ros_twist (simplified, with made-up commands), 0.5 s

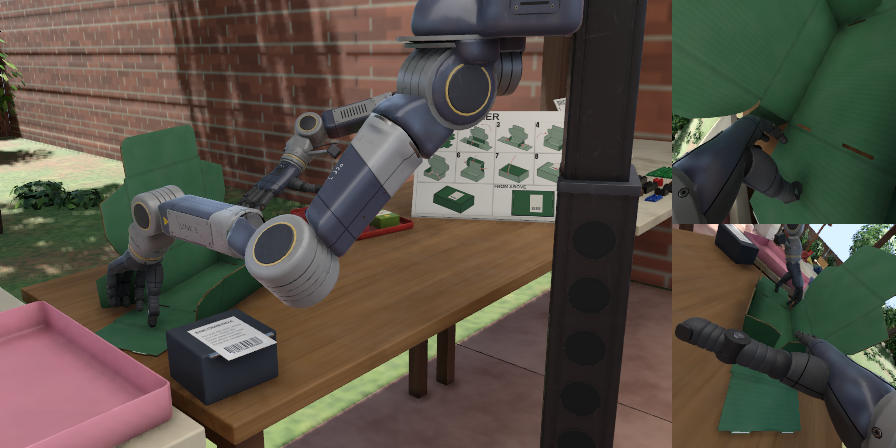R 535 -211 849, 4 10 -99, 37 92 11, 96, tips 123 4 33, 26 143 98, 4 153 102, -17 142 101, -38 122 87. L 609 193 798, 7 8 -99, -83 55 -1, 73, tips 14 -7 124, 20 -82 126, 4 -107 124, -13 -106 120, -27 -88 109. Base. Camera -80 1062 1255, 34 -90 -28, -94 -34 -3

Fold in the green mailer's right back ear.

right_twist: {linear: {x: -0.015, y: -0.148, z: 0.039}, angular: {x: -0.56, y: 0.18, z: 0.27}}
right_gripper: {position: 0.096}
right_thumb: {thumb_x: 0.000, thumb_y: 0.000, thumb_z: 0.000}
right_index: {index_x: 0.000, index_y: 0.000, index_z: 0.000}
right_middle: {middle_x: 0.000, middle_y: 0.000, middle_z: 0.000}
right_ring: {ring_x: 0.000, ring_y: 0.000, ring_z: 0.000}
right_little: {little_x: 0.000, little_y: 0.000, little_z: 0.000}
left_twist: {linear: {x: -0.070, y: -0.060, z: 0.110}, angular: {x: -0.11, y: -0.01, z: 0.17}}
left_gripper: {position: 0.070}
left_thumb: {thumb_x: -0.001, thumb_y: 0.011, thumb_z: 0.000}
left_index: {index_x: 0.000, index_y: 0.000, index_z: 0.000}
left_middle: {middle_x: 0.000, middle_y: 0.015, middle_z: 0.000}
left_ring: {ring_x: 0.000, ring_y: 0.019, ring_z: 0.000}
left_little: {little_x: 0.000, little_y: 0.000, little_z: 0.000}
cmd_vel: {linear: {x: 0.000, y: 0.000}, angular: {z: 0.000}}
